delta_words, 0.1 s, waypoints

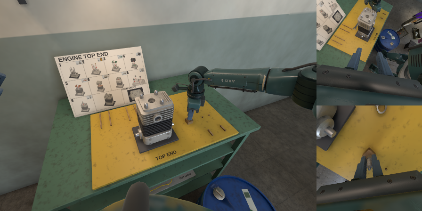R 150 457 449, 0 100 0, 20 0 98, 15. L -240 105 165, 53 74 40, 60 1 -80, 40. Base. Head -7 41. Camera 512, 0 66 75, 100 0 0

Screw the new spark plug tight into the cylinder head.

R up 30 ccw 5 close 6 L near 1 B500500500 E497500
